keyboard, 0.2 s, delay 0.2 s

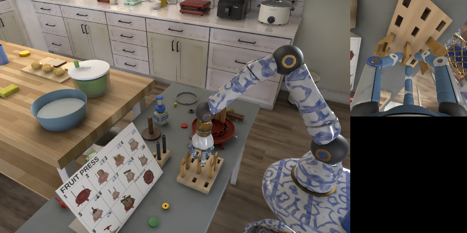R 106 804 748, 0 100 0, 89 0 -46, 31, tips 0 -24 147, 21 12 146, -20 12 147. Base. Camera 1703, -1 61 79, 100 1 0

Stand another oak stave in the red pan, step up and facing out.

> x10 thumb 0 2 0 index -2 -1 0 middle 2 -2 0
